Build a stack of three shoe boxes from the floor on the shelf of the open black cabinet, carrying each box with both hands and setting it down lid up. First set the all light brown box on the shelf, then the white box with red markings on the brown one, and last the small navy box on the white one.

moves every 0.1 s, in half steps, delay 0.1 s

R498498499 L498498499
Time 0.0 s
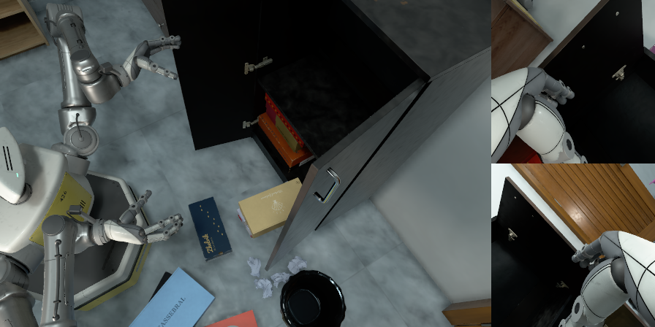C564 R449712324567514573575486435103t509490633i525612635m507613635r489613631e406701222 L452687430599510502501508400104t509510633i525388635m506387635r489387631e359696474

R498500499
R499508502504498505500
R499522504505498514500e506508499
R502538507508496522500e506510502
R501552511513494533500e508516499
R497566513520494543500e511522499
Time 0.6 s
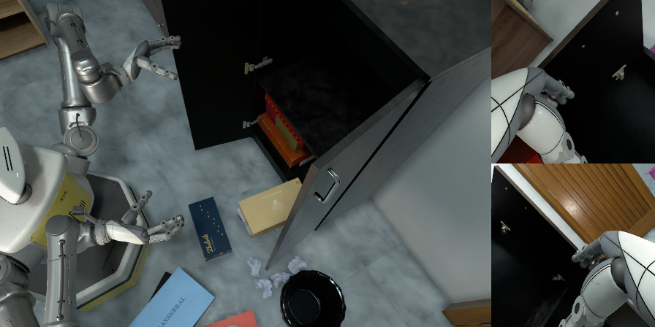C564 R449718326563518576577498436103t509490633i525612635m507613635r489613631e407703222 L452687430599510502501508400104t509510633i525388635m506387635r489387631e359696474

R492578517522494553500e512528497
R484586521528496562500e514532498
R476590524533498571500e517538498
R465588529540502579500e517540498
R457584533545506588500e515544497
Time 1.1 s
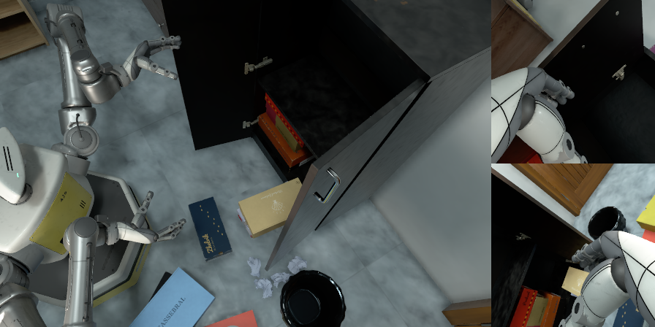C564 R445740332548527583564554446103t509490633i525612635m506613635r489613631e411712222 L452687430599510502501508400104t509510633i525388635m506387635r489387631e359696474

R449576536551512598500e515552497
R445560541555520606500e517558498
R447540545556528614500e517562498
R456520547557536620500e516568499
R470500548557544625500e513568500
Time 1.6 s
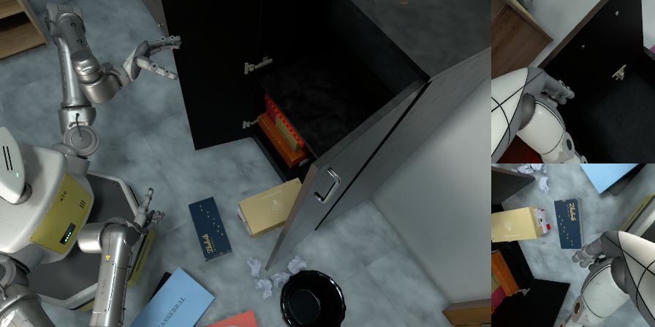C564 R432756343541524588479596483103t509490633i525612635m506613635r489613631e416726222 L452687430599510502501508400104t509510633i525388635m506387635r489387631e358696474

R493484548555550631500e513576500
R520474543554556636500e508578499
R551472535552560639500e506584499 Le503500500
R582476525549564642500e503582500
R610490515544566643500e500588503
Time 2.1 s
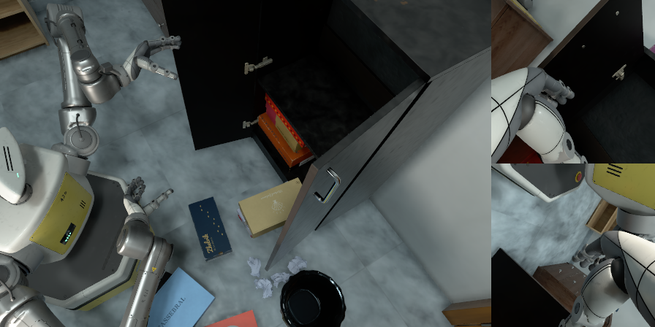C564 R437752354547539579413509548103t509490633i525612635m506613635r489613631e418743222 L452687430599510502501508400104t509510633i525388635m506387635r489387631e359696474

R634512500541566643500e496588502
R648540485539566642500e495584506
R656570469536568639500e491584505
R651598458533566634500e488580506
R640626447531566630500e485578506
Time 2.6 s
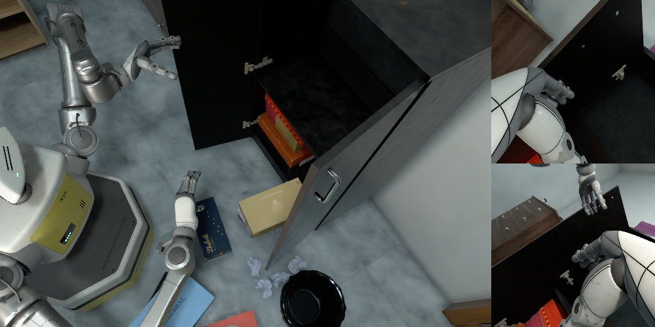C564 R472762351523563574507423563103t509490633i525612635m506613635r489613631e417763224 L452687430599510502501508400104t509510633i525388635m506387635r489387631e359696474

R621646442528564623500
R599660438526560616500
R577668436522558608500
R553670438518554600500e481558508
R530662442514550589500e481556508
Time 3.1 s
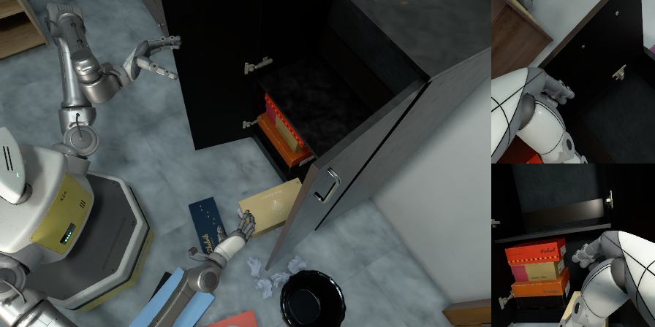C564 R498802336499553585595475517103t509490633i525612635m506613635r489613631e414777226 L452687430599510502501508400104t509510633i525388635m506387635r489387631e359696474

R510652447512544580500
R500634454509540570500
R491614463507534559500
R486592469504526546500
R486572476503520535500
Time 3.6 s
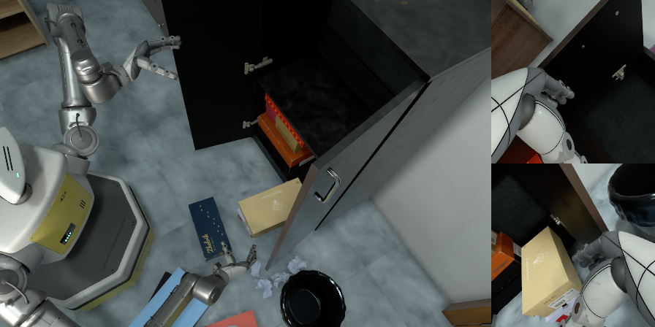C564 R500835325498542591593535486103t509490633i525612635m506613635r489613631e410786227 L452687430599510502501508400104t509510633i525388635m506387635r489387631e359696474

R489546484502514524500
R493524492499508514500
R498508496
hold
hold
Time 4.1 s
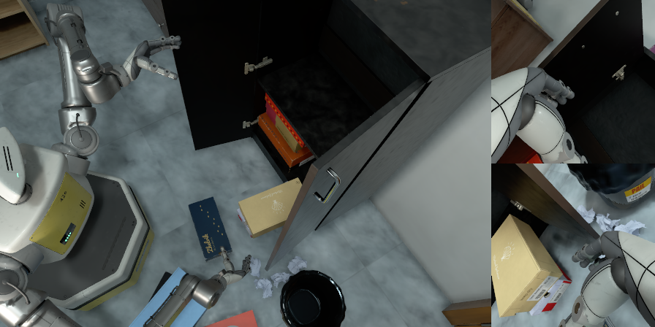C564 R497847321500540592581553477103t509490633i525612635m506613635r489613631e409789228 L452687430599510502501508400104t509510633i525388635m506387635r489387631e359696474

hold
hold
hold
R498496499
R498494499
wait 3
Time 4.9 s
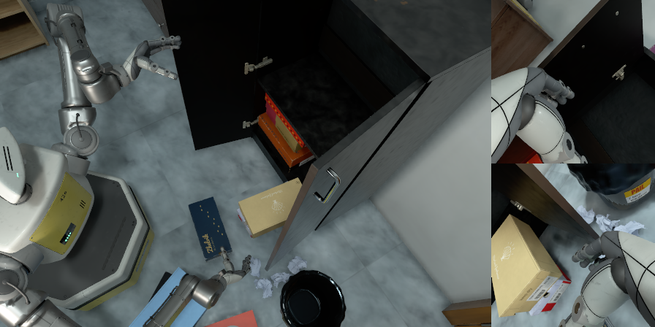C564 R497846321500541591582553477103t509490633i525612635m506613635r489613631e409789228 L452687430599510502501508400104t509510633i525388635m506387635r489387631e359696474

hold
L500504497499502502500
L506520492495504506500e510498497
L517542485487506513500e514494498
L524566478481508521500e520490498
L525588474475510526500e527492498
L523612467466510534500e531494499
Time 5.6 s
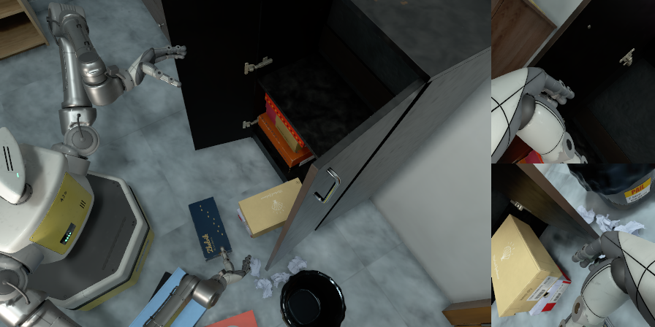C564 R497846321500541591582553477103t509490633i525612635m506613635r489613631e409789228 L455696427598519496496500400104t509510633i525388635m506387635r489387631e361695473

L516632459455510541500e537496498
L504648452448506548500e542498497
L488658447438498553500e547500498
L467666441431486560500e551504499
L446662436425474568500e554508502
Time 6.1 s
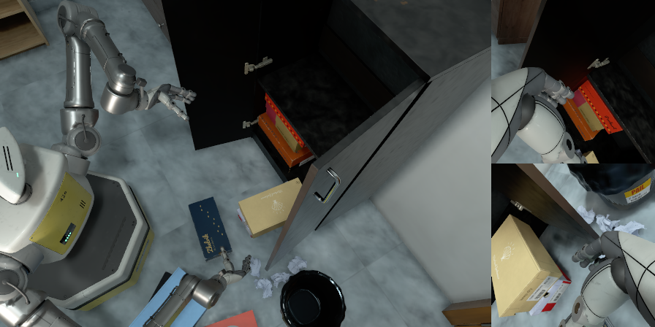C564 R497846321500541591582553476103t509490633i525612635m506613635r489613631e409789228 L457737414583551476503452412104t509510633i525388635m506387635r489387631e373694473

L428652429422462574500e556514503
L415636427422446578500e555522504
L409614425424428585500e552530508
L410588423430414590500e550536511
L421566426438400596500e546544516
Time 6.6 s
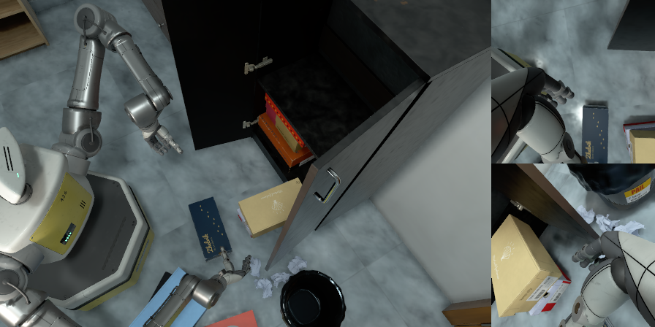C564 R497846321500541591582553476103t509490633i525612635m506613635r489613631e409789228 L438772397557574464567433468104t509510633i525388635m506387635r489387631e384697473

L439550432447390601500e539550518
L460542441458382607500e532556520
L481540455471378612500e522556520
L502548474483376616500e514558521
L518560493492378618500e506558522
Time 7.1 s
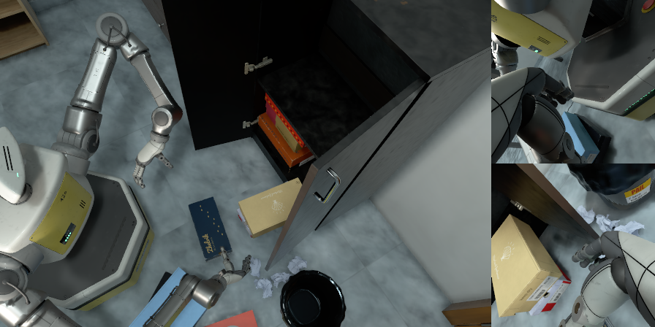C564 R497846321500541591582553476103t509490633i525612635m506613635r489613631e409789228 L422788380505594466561524575104t509510633i525388635m506387635r489387631e394711478

L522576514499380618500e496554522
L517594533506384616500
L508608549512392615500
L492616562514398612500e478540518
L473618570518406605500e475532516
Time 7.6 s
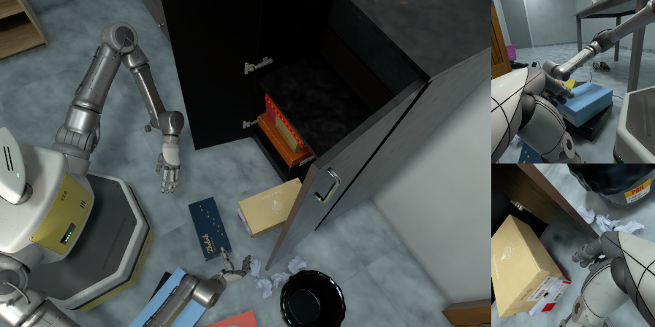C564 R497846321500541591582553476103t509490633i525612635m506613635r489613631e409789227 L423810386455571446437517575104t509510633i525388635m506387635r489387631e391723483

L453618577521414600500e475524513
L440608575520424592500e472522514
L429596572518432582500
L425580564518442572500
L427564555516452561500
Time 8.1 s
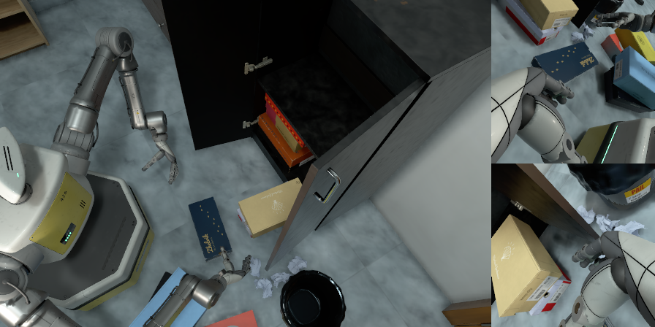C564 R497846321500541591582553477103t509490633i525612635m506613635r489613631e409789228 L411835403454542421418447520104t509510633i525388635m506387635r489387631e385728486

L436548544514462547500
L447534532511472534500
L465520519507482523500
L483508509504492511500
hold
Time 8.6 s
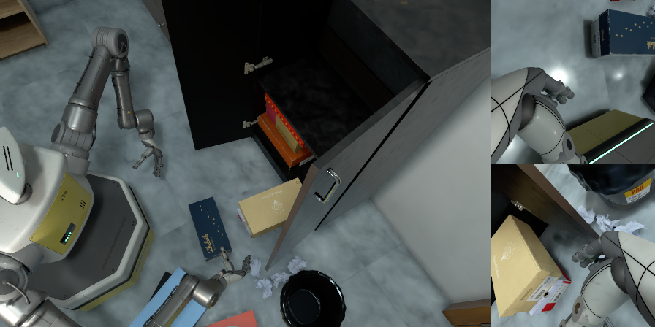C564 R497846321500541591582553477103t509490633i525612635m506613635r489613631e409789228 L397847413467534412445417489104t509510633i525388635m506387635r489387631e381730487

hold
hold
hold
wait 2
L498496499
hold
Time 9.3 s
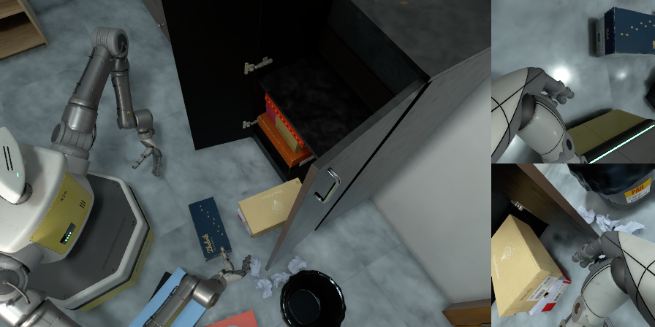C564 R497846321500541591582553477103t509490633i525612635m506613635r489613631e409789228 L396847413467534412445417488104t509510633i525388635m506387635r489387631e381729487

hold
hold
R500496503 L512500497498498499500
R505490506499500502500 L534506496498492493500
R511484511499500504500 L557514491494484488500
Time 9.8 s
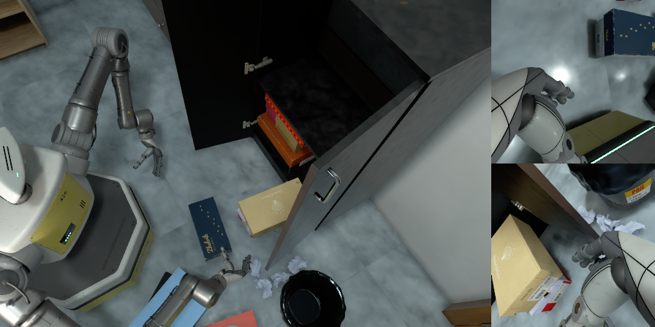C564 R498846322500541591581553476103t509490633i525612635m506613635r489613631e410788228 L400847412469534411444418488104t509510633i525388635m506387635r489387631e380731487

R515478514498500506500 L577518489492478484500
R517478518498500506500 L593518481491476483500
R517476521496500505500 L599516480493474482500
R516474525496502505500 L604512477493474482500
R515472527498502503500 L605506475495472484500
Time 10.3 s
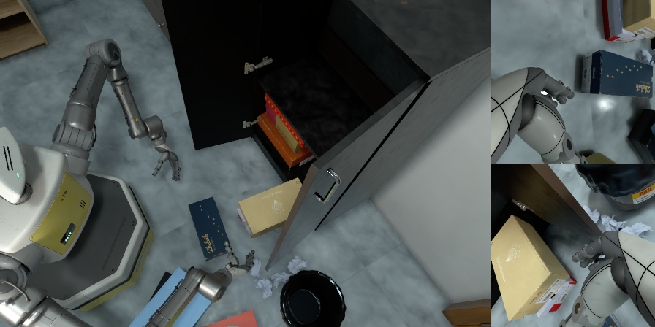C564 R502840327498543590578557475103t509490633i525612635m506613635r489613631e416782233 L424852407493530405436426482104t509510633i525388635m506387635r489387631e364755490

R516474528498502503500 L604502470497472485500
R514474531498502503500 L604496467498472486500
R513474535498502503500 L602490463499472489500
R510476536498504503500 L601484462500472490500
R512476537498504503500 L601478462499472492500
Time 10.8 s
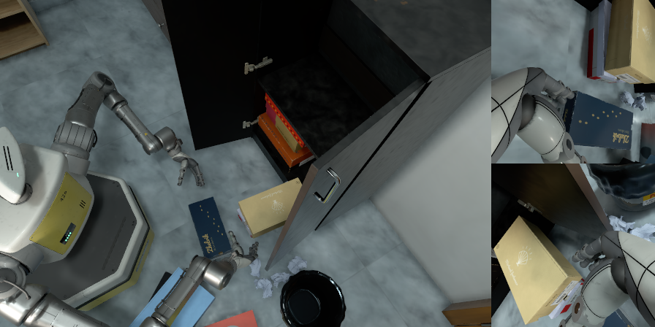C564 R506834335499545590576559472103t509490633i525612635m506613635r489613631e421779239 L452851398518527405434432468104t509510633i525388635m506387635r489387631e350795477

R514478534496504502500 L601472464501472493500
R516482532497504500500 L602470470502474494500
R515484529497504500500 L602468476502474494500
R518486526497504500500 L603466481501474496500
R519488525497504500500 L604464487502474497500
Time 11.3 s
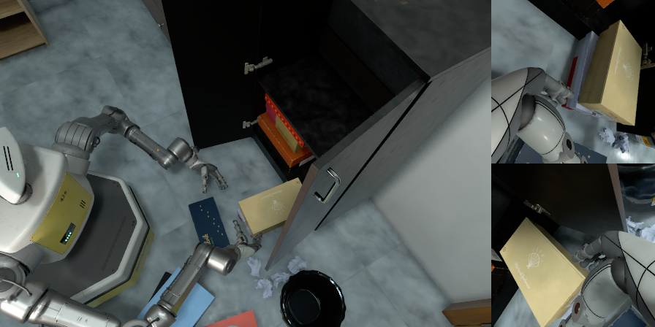C564 R510830343501547588574559468103t509490633i525612635m506613635r489613631e425777248 L480843391540525412440435453104t509510633i525388635m506387635r489387631e362821457

R518492522498506499500 L601464490502476497500
R517494521498506499500 L598464495501478498500
R516496515 L590464499503478500500
R516494515498504499500 L580466501503480500500
R514496511497504500500 L570472501503484500500
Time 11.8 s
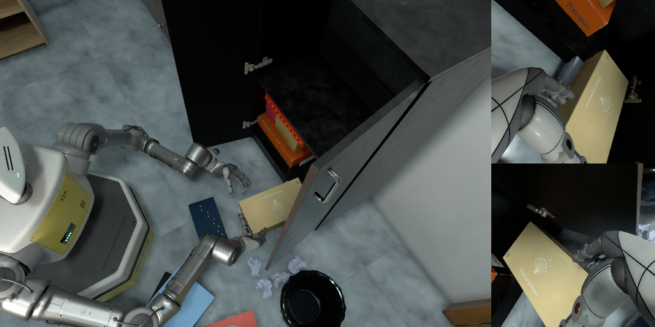C564 R515829348504549587573558464103t509490633i525612635m506613635r489613631e427777255 L505835390556526422449436442104t509510633i525388635m506387635r489387631e383830442

R513498510 L562474502501486498500
R508498506500502500500 L544480501501490498500
R503498502 L522488502
hold
L498498499500498500500
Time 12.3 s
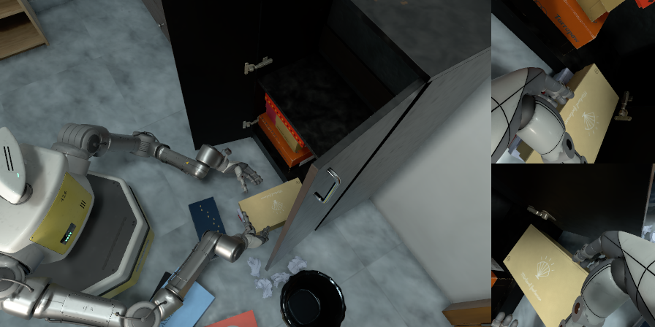C564 R517830349506549587572558462103t509490633i525612635m506613635r489613631e428776258 L515831390562527426453437438104t509510633i525388635m506387635r489387631e392830437

L498498499
hold
R504506501 L507504501502498501500
R516524502498502499500 L520518500502496504500
R524544506500504497500 L531532499502492507500
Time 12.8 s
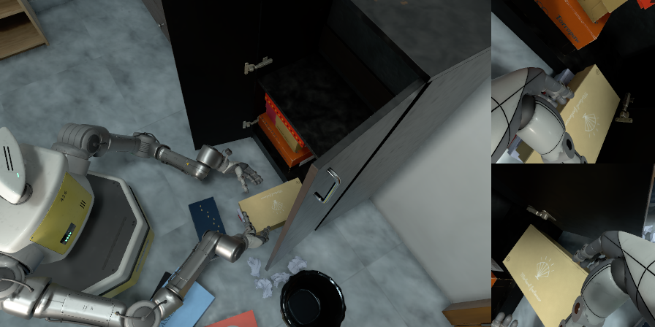C564 R519832350506549587572558462103t509490633i525612635m506613635r489613631e428777260 L517833390563528427455437437104t509510633i525388635m506387635r489387631e393830435

R526558505500504497500 L534542499504490508500
R522562504500504497500 L528550499505492506500
R516562502 L520554500504494505500
R509560502 L513554500
R503554500 L504552498
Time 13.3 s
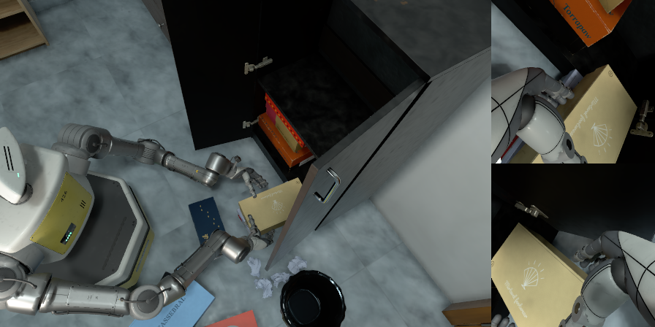C564 R524848351508549587572557461103t509490633i525612635m506613635r489613631e427785273 L524847390565533432462436433104t509510633i525388635m506387635r489387631e397832428

R500548500 L500548500
R498542499 L497540500
R497536500 L498534499
R498528499 L500528500
R498518503 L502520497
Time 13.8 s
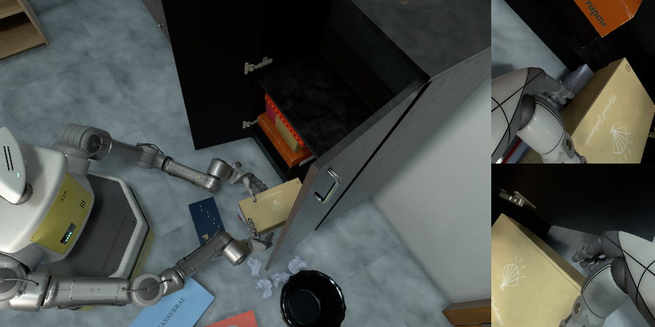C564 R524858351509549587572557460103t509490633i525612635m506613635r489613631e425789280 L524857390565533432463436433104t509510633i525388635m506387635r489387631e395834425

R494506511 L503508490
R491500515 L506500482
R488498521 L510496477
R487498523 L511496476
R487498523 L510498477
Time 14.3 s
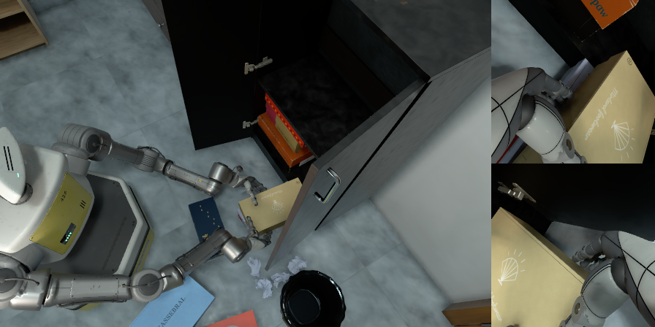C564 R523860355509550586572557460103t509489633i525613635m506613635r489613631e424791284 L526859386565533432463436433104t509510633i525388635m506387635r489387631e397835420

R490498520 L506498482
R491498518t500502501 L505498484
R491494515i500496501m500496501 L505494486m499504501
R492488514i500495502 L504486488i499504501
R491476511i500494502m500494501 L501474488m499506502
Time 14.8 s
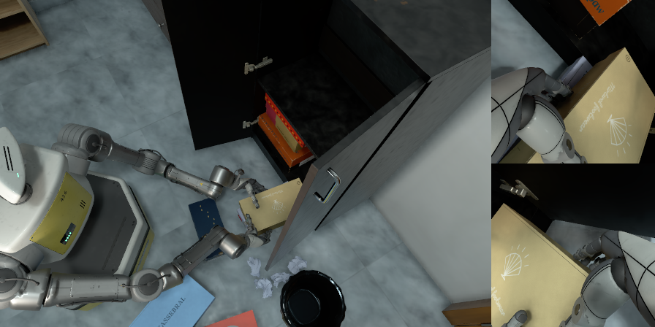C564 R522860356510551586571556458103t509490633i524616633m506617634r489614631e424791283 L527859384566535433464437431104t509510633i525384634m507382634r489385631e398835418

R491460511i501493503m501493502 L500460490i499506502m499508502
R491446505t500499500i501492503m501493502 L497448490i500505502m500509502r500503501
R490436503503494500500 L494438488498500499500i500505502m500510502
R488432499i502492503m501494501 L489430484i500505502m500511502r500504501
R484430495504492498500i502492503 L483430479497498498500r500505501
